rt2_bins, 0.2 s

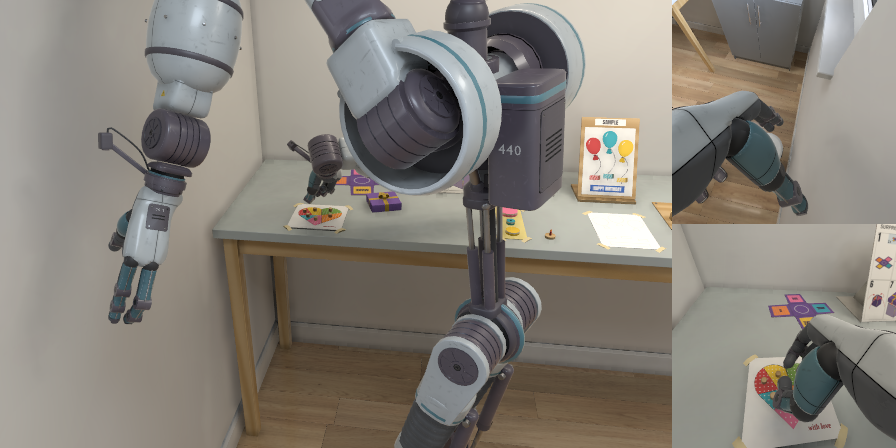R 609 -268 60, 41 7 -91, 12 -99 -2, 6, tips 25 40 133, 27 78 135, 9 54 93. L 365 513 272, 58 18 -80, 75 -51 42, 119, tips 21 14 152, 30 -130 154, 6 -130 154. Base. Camera -440 938 788, 56 -69 -45, -79 -62 -2

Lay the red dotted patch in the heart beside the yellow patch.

0 97 124 134 128 128 128 242 128 128 128 128 128 128 128 128 128 128 128 128 128 128 128 0 128 128 128 128 128 128 128 128 128 128 128 128
